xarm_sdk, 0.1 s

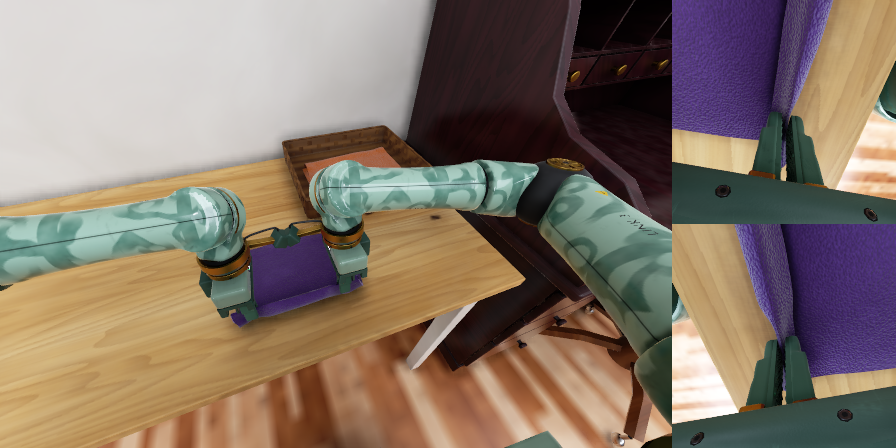R 440 -95 817, -15 0 -99, 99 6 -15, 5. L 430 81 818, -14 -2 -99, -99 -6 14, 6. Base. Head -14 46. Camera 206 -20 1238, 68 -17 -72, -25 -97 0
right.set_servo_cartesian([440.4, -95.1, 816.9, -171.5, -0.7, 93.4])
right.set_gripper_position(40)
left.set_servo_cartesian([429.8, 81.2, 817.9, 171.9, -0.4, -86.6])
left.set_gripper_position(49)
base.move(0.0, 0.0, 0.0)
head.move(-14.3, 45.8)

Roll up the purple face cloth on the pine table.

right.set_servo_cartesian([446.0, -93.8, 816.9, -163.0, -0.7, 93.3])
right.set_gripper_position(34)
left.set_servo_cartesian([435.3, 81.4, 818.0, 163.0, -0.2, -86.6])
left.set_gripper_position(57)
base.move(0.1, 0.0, 0.0)
head.move(-14.2, 45.8)
